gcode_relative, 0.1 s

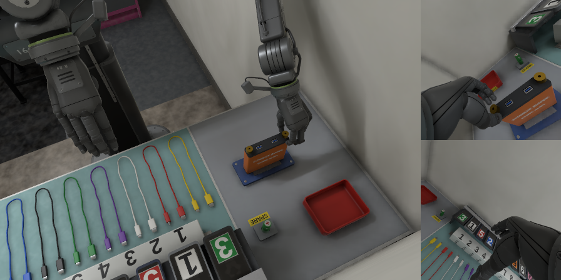R 468 75 379, 0 0 -100, 100 0 0, 81, tips 13 -10 103, 18 89 104, 3 90 105, -11 90 102, -24 88 86. L 497 442 129, -1 0 -100, -100 -9 1, 24, tips 13 -21 105, 20 -57 105, 5 -58 105, -8 -34 55, -18 -33 50. Base. Camera 805 147 774, -50 16 -85, 39 92 -6

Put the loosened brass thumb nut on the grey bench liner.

T2 G91 G1 X3.2 Y-2.4 Z-0.1 A0.0 B0.0 C0.0 S23.9
